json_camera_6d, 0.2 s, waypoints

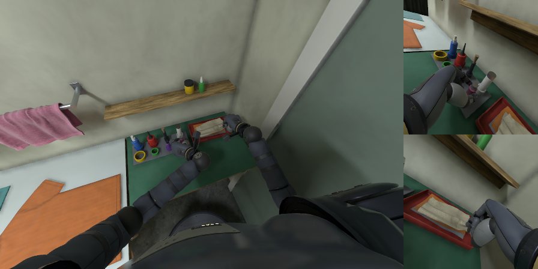R 126 -46 747, -19 25 95, -27 -94 19, 0, tips 21 44 80, 18 48 124, 6 44 74, -10 40 66, -23 39 59. L -106 27 709, 0 -32 95, 100 0 0, 8, tips 15 -31 124, 16 -63 125, 7 -45 63, -10 -43 56, -22 -42 51. Base. Camera 652, 0 -59 -81
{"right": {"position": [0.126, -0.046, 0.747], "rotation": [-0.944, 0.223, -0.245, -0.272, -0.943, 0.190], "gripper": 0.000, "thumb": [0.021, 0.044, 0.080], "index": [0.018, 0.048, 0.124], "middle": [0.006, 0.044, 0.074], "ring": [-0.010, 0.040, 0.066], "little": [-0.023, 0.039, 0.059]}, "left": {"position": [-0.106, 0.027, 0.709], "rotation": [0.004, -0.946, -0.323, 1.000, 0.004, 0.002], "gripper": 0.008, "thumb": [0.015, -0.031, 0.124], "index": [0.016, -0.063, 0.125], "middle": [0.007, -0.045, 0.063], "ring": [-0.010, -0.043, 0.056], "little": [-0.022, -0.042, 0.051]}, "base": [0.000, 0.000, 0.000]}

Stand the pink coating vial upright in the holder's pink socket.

{"right": {"position": [0.126, -0.046, 0.747], "rotation": [-0.944, 0.223, -0.245, -0.272, -0.943, 0.190], "gripper": 0.000, "thumb": [0.022, 0.044, 0.081], "index": [0.018, 0.047, 0.124], "middle": [0.006, 0.044, 0.075], "ring": [-0.010, 0.040, 0.067], "little": [-0.023, 0.039, 0.060]}, "left": {"position": [-0.106, 0.029, 0.712], "rotation": [0.004, -0.946, -0.323, 1.000, 0.004, 0.001], "gripper": 0.000, "thumb": [0.016, -0.040, 0.122], "index": [0.017, -0.054, 0.122], "middle": [0.007, -0.045, 0.063], "ring": [-0.010, -0.043, 0.056], "little": [-0.022, -0.042, 0.051]}, "base": [0.000, 0.000, 0.000]}
